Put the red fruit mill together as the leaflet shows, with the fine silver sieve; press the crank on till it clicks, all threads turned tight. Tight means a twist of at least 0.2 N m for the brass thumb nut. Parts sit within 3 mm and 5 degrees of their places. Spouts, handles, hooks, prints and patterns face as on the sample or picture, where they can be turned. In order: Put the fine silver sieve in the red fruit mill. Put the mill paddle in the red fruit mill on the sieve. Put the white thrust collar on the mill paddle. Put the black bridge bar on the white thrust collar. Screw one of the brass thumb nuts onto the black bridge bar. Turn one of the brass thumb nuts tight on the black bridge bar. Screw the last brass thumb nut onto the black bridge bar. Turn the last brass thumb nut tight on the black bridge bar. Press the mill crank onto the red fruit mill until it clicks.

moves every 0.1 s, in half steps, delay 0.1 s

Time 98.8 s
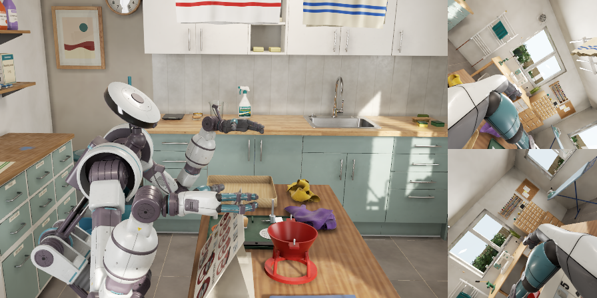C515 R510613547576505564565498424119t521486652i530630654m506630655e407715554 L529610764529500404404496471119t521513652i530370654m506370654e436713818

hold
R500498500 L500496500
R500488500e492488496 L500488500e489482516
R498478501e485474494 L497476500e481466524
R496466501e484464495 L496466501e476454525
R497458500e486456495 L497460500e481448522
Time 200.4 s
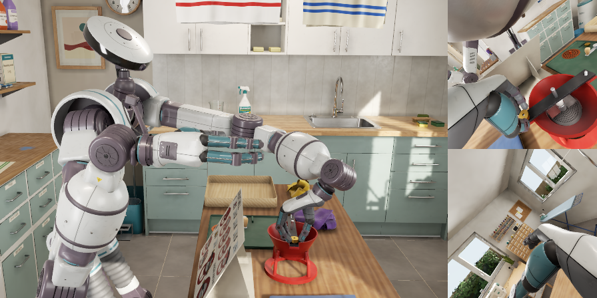C515 R508555471586506551551498414119t521486652i530630654m506630655e401654495 L560656572500600500599500487020t521463653i534421654m509423655e522588651

L501500502500424500500t500505500i500495500m500495500e523512590
L501500504500402500500t500506501i500495501m500494500
L501498504500390500500i500497500e521510644
L501498504498386501500t500501500
L500496503497392500500t500499500i500501500e507492637
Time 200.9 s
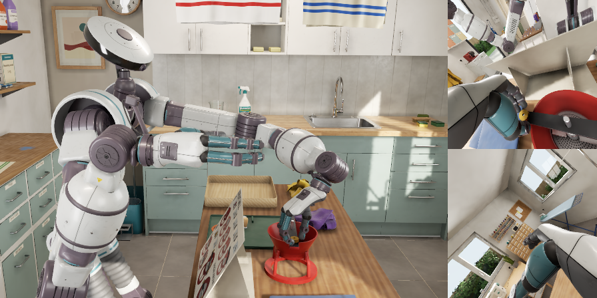C515 R508555471586506551551498414119t521486652i530630654m506630655e401655495 L560657572501600502580498559032t521469653i534416654m509417655e527591674

L498500501496400501500
L497498500496408501500e501450594
L497500500497418500500
L500498500499428498500e501424544
L497504500497436500500
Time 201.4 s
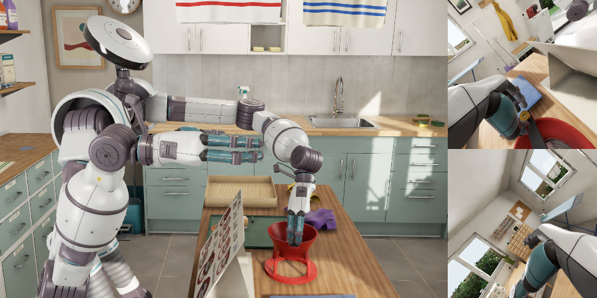C515 R508555471586506551551498414119t521486652i530630654m506630655e401654495 L560656572500600501511499599030t521467653i534417655m509417655e528581700

L500500500497440500500
L500498500499444498500
L500500500499446498500e498454497
L498502501500444500500e499506506
L500502500500438500500e500540507
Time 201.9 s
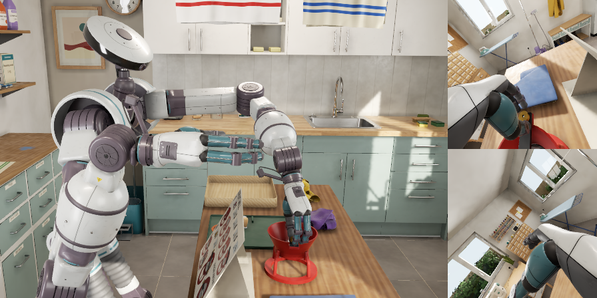C515 R508555471586506551551498414119t521486652i530630654m506630655e401654495 L560656572500600500461500592030t521467653i534417655m509417655e528566703

L501502502502428499500e501564502
L503496500500416497500e500580487
L503500500502404499500
L500502500502394499500
L500498497503388498500e504522402
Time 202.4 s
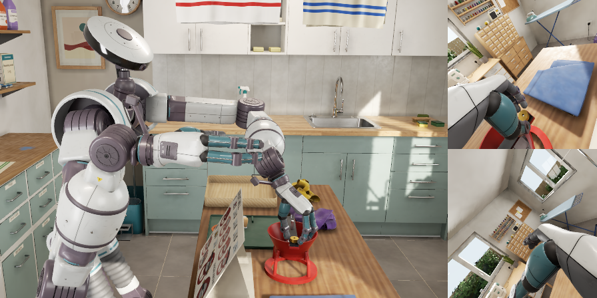C515 R508555471586506551551498414119t521486652i530630654m506630655e401655495 L560657573499600499410499544030t521467653i534417655m509417655e528581701

L499504498504384499500e501516384
L499502498506382498500e495510376
L499502498507384500500e488514374
L497502500506390501500e486490378
L496504501506404501500e485474396
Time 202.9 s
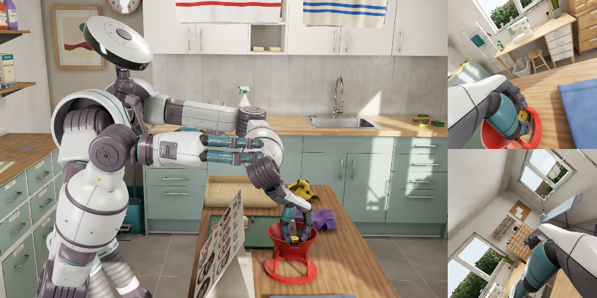C515 R508555471586506551551498414119t521486652i530630654m506630655e401654495 L560657572500600498416499446030t521467653i534417655m509417655e528585675

L498498501506426501500
L498500501504458502500
hold
hold
hold
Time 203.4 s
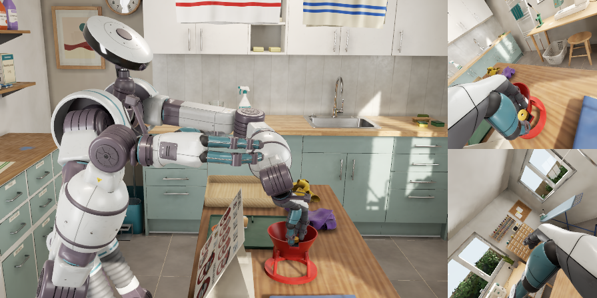C515 R508555471586506551551498414119t521486652i530630654m506630655e401654495 L560657572500600499447499415030t521467653i534417655m509417655e525584660

L498500501502504499500t500497500i500502500m500503500
L500500500502506499500t500495500i500505500m500506500
L500498500500506500500t500495500
L500498500500508500500t500495500i500505500m500506500
L500500500500512500500t500501500i500505500m500506500
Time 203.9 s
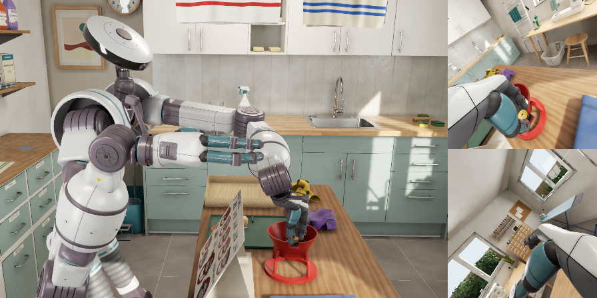C515 R508555471586506551551498414119t521486652i530630654m506630655e401654495 L560657572500600500444500417022t521464654i534422655m509422655e525584660

L500500500500516500500i500505500m500501499e504480509
L500500500500532500500t500496499i500501500m499502499e507458520
L499500498500552500500t500489498i499501499m499503498
L500500500498578501500t501486497i499503498m500505498
L501500502498600501500i499505498m500506498
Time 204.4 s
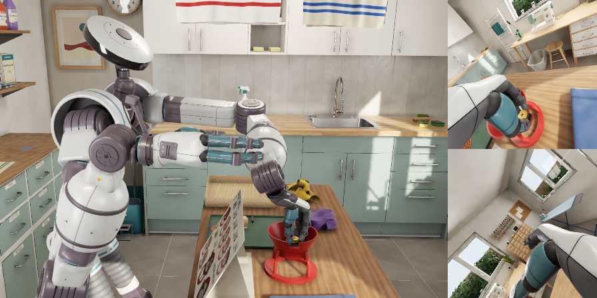C515 R508555471586506551551498414119t521486652i530630654m506630655e401654495 L560657572500600501422501438018t522462653i533424655m509424655e526577664

L502498503497612500500t500489497
L503498500496616501500m500506498e507476617
L503498500496616501500e502476613
L502498499496614501500
L503498500496602501500e495488584
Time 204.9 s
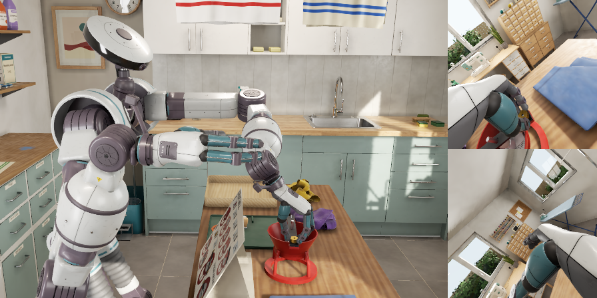C515 R508555471586506551551498414119t521486652i530630654m506630655e401654495 L560657573501600502405500532016t523462653i533425654m509425654e529571690

L503498500497590502500
L502498499497580502500
L502498499497570502500e497486522
L502498499497562502500
L503498498497556502500t498488497
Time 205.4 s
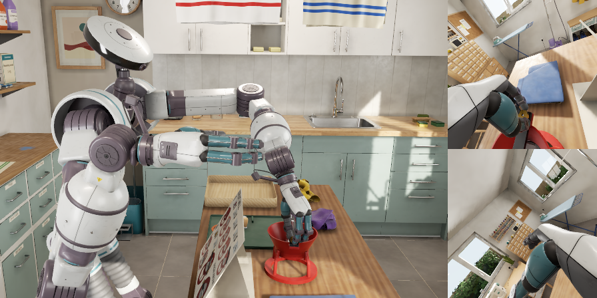C515 R508555471586506551551498414119t521486652i530630654m506630655e401654495 L560657573501600501452499588016t523462653i534425654m509425654e528567703

L503498498497554502500
L502496496498554501500e500566507
L502498499498556501500e498588501
L502498499500560503500
L502496499500566503500
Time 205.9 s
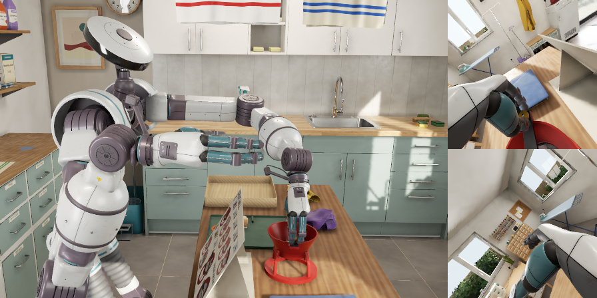C515 R508555471586506551551498414119t521486652i530630654m506630655e401655495 L560657573501600500499500600016t523462654i534425654m509425655e528578704

L502498499500574503500
L500498497498584501500e501544424
L500498497500592500500t497489497m500505498
L500498497501604502500e498510374
L500498497501612502500
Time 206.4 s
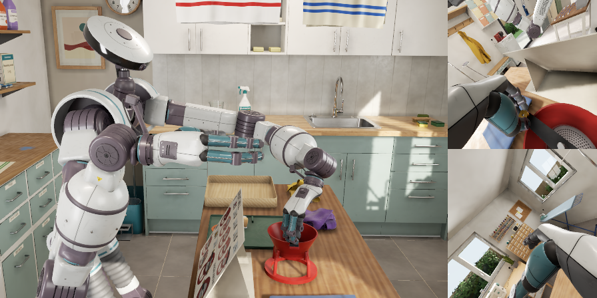C515 R508555471586506551551498414119t521486652i530630654m506630655e401654495 L560657573501600499565500576016t522461653i534424654m509425655e527591691

L502498496503616500500e484486342
L499498496503612500500
L499498496503598500500
L499498498504578499500e476480401
L499498498504546499500
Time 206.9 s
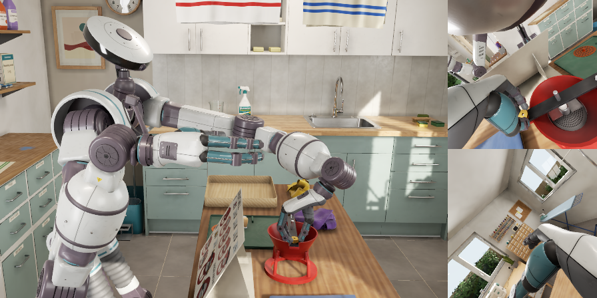C515 R508555471586506551551498414119t521486652i530630654m506630655e401654495 L560657572499600498600501492016t522461653i534423654m509425655e524590657

L499498498504518499500
hold
hold
L497498500502498499500t498493498i499505499m500504499
L499498498502494499500t500498499i500502499m500502499
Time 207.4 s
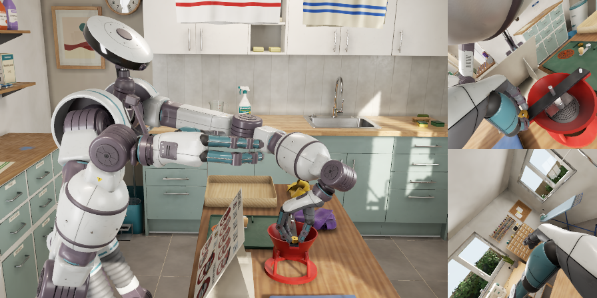C515 R508555471586506551551498414119t521486652i530630654m506630655e401654495 L560657572500600499598500479016t521460653i534423655m509424655e522588649

L499498498500488500500t501500500i500499500m500499500
L499498498501480502500t500501500
L500498500500460500500i500499500m500499500
L500498500500440500500t500501500i500499500m500499500e520508570
L501500504500414500500t500502500i500497500m500497500
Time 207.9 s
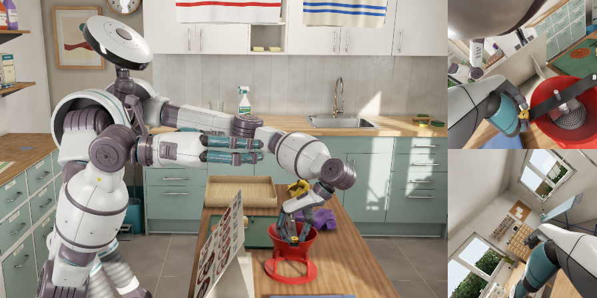C515 R508555471586506551551498414119t521486652i530630654m506630655e401654495 L560657572500600500600500500020t521463654i534421655m509423655e523589653

L501498504500396500500t500506500i499494500m500493500e523514635
L502498506498388501500i499496500
L500496503498388501500i500498500e511500644
L497500502497394502500t501500500
L497498500497400500500m500500499e502464613
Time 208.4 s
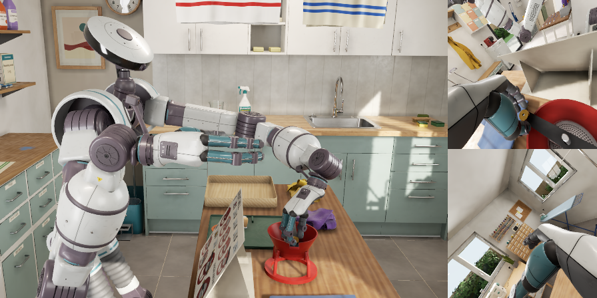C515 R508555471586506551551498414119t521486652i530630654m506630655e401655495 L560657572500600502561498579032t521469653i534417655m509416655e527591684

L500498500497410500500t500499500e500442587
L500496500496422498500
L498502501497432500500e498434541
L498502501497438500500
L500500500499444498500
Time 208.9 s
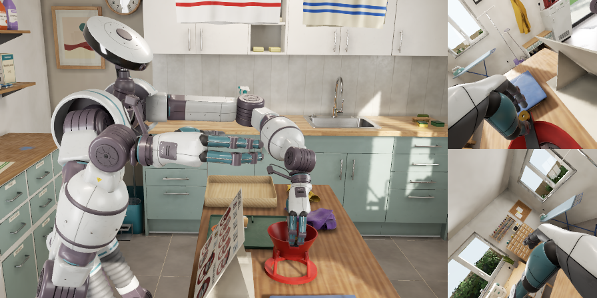C515 R508555471586506551551498414119t521486652i530630654m506630655e401655495 L560657572500600501494499600031t521468653i534417655m509416654e528578703

L499500498499448498500e498422491
L500500500499448498500
L500498500500446500500e498450484
L498504501501444502500
L500500500502440499500
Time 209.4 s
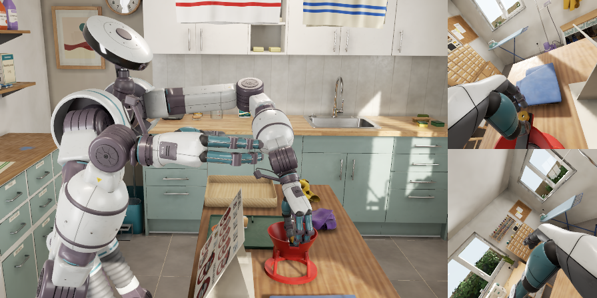C515 R508555471586506551551498414119t521486652i530630654m506630655e401654495 L560657572500600500449500586031t521468653i534417655m509416654e528561701

L502500499500430497500
L500500500500418497500e504514459
L499500498502406499500
L500498497503394500500e502510413
L499504498503386500500
